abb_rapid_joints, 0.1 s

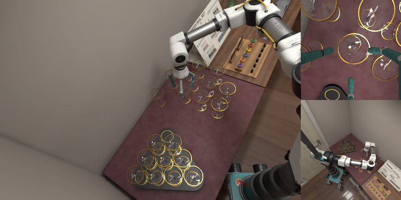R joints 69 84 -84 96 -94 75 44, 421 -483 149, 0 0 -100, -85 52 0, 93, tips 0 -53 199, 46 27 199, -46 26 199. Torso joints 413. Base. Camera 378 147 1069, 21 -51 -83, -98 -7 -20
MoveAbsJ [69.4,84.0,-84.3,95.6,-94.2,74.8,43.5], vmax, fine, tool0;
g_MoveTo 93.5;
Set_thumb [0.0,-53.1,199.0];
Set_index [45.8,26.7,199.4];
Set_middle [-46.4,26.4,199.5];
Set_torso [413.5];
Set_base [0.0,0.0,0.0];

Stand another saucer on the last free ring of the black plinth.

MoveAbsJ [68.5,85.9,-84.3,94.7,-93.6,73.8,40.8], vmax, fine, tool0;
g_MoveTo 94.0;
Set_thumb [0.0,-53.3,198.9];
Set_index [45.9,27.4,199.4];
Set_middle [-47.3,27.1,199.5];
Set_base [0.0,-0.2,0.0];
